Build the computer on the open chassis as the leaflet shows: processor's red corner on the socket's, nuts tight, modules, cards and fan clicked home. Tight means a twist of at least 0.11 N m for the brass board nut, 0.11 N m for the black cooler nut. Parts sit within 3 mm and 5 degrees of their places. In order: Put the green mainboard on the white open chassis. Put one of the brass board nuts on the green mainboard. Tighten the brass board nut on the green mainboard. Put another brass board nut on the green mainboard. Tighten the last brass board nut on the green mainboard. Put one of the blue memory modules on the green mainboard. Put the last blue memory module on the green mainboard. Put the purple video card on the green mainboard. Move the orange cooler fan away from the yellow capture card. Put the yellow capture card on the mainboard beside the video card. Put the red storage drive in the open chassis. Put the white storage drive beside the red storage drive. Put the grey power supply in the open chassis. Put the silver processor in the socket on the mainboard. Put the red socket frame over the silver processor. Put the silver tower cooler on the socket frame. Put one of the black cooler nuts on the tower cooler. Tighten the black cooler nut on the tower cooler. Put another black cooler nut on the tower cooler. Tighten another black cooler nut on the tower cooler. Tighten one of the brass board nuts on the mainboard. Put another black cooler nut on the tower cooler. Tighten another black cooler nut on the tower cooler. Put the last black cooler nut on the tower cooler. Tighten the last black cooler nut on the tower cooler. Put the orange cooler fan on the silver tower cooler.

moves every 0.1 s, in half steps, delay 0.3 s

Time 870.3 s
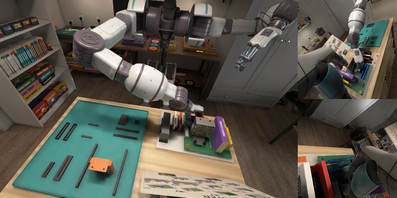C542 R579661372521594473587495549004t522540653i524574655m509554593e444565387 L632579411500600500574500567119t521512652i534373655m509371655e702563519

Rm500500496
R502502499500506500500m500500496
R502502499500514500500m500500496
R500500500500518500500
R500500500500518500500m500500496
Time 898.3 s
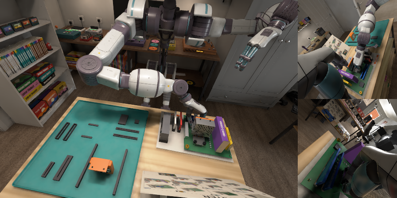C542 R579661372503594466597489479001t521542653i525572654m509556579e438596395 L632579411500600500574500567119t521512652i534373655m509371655e702563519

hold
hold
hold
R502502499501508502500
R502502499501516502500
R503502500498518501500
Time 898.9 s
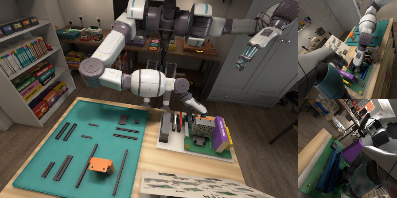C542 R579661372500594466595489470001t521542653i525572654m509556579e440600396 L632579411500600500574500567119t521512652i534373655m509371655e702563519

R503502500498516501500
R500502500500510500500
Rt506520494
hold
hold
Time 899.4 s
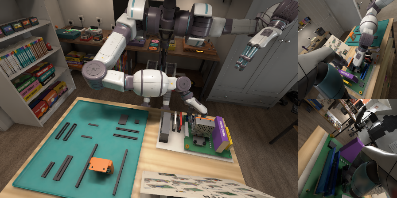C542 R579661372496594467591490459001t521542653i525572655m509556579e443604396 L632579411500600500574500567119t521512652i534373655m509371655e702563519

R503502500500508500500
R503502500500514500500
R503502500498516501500
R503502500498514501500
R503502500500510500500
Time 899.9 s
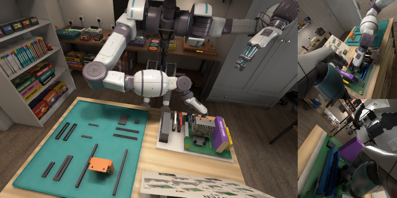C542 R579661372494594467588489454001t522542653i525572655m509556579e444606397 L632579411500600500574500567119t521512652i534373655m509371655e702563519

hold
hold
R500500500
hold
hold
